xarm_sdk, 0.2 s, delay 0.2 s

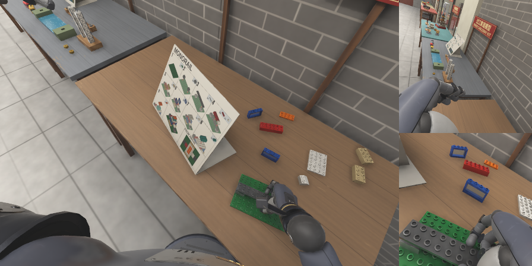R 344 -155 33, 7 27 -96, 97 -24 0, 16, tips 17 25 107, 17 67 108, 6 45 63, -10 42 56, -22 42 51. L 420 369 560, 73 -39 -56, -52 -85 -8, 96, tips 15 12 123, 21 -106 124, 4 -106 125, -13 -107 122, -28 -104 102. Base. Head 13 55. Camera 120 16 681, 55 12 -82, 22 -98 0
right.set_servo_cartesian([343.5, -155.4, 32.8, 179.9, -16.3, 76.2])
right.set_gripper_position(140)
right.move_thumb(16.9, 25.2, 106.7)
right.move_index(17.2, 67.4, 107.9)
right.move_middle(6.5, 44.8, 63.3)
right.move_ring(-10.4, 42.4, 56.0)
right.move_little(-22.1, 42.2, 50.9)
left.set_servo_cartesian([419.8, 369.0, 559.8, -171.5, -55.8, -38.3])
left.set_gripper_position(850)
left.move_thumb(15.0, 12.0, 123.1)
left.move_index(21.1, -105.6, 124.2)
left.move_middle(4.0, -106.2, 125.3)
left.move_ring(-12.6, -106.9, 121.5)
left.move_little(-28.2, -104.4, 102.2)
base.move(0.0, 0.0, 0.0)
head.move(12.6, 55.4)

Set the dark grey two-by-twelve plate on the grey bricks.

right.set_servo_cartesian([344.8, -155.7, 28.6, 180.6, -17.5, 76.8])
right.set_gripper_position(6)
right.move_thumb(16.8, 29.8, 105.4)
right.move_index(18.2, 60.4, 105.0)
right.move_middle(6.5, 44.8, 63.2)
right.move_ring(-10.6, 42.6, 55.9)
right.move_little(-21.7, 42.2, 50.7)
left.set_servo_cartesian([420.0, 368.3, 559.9, -171.5, -55.8, -38.3])
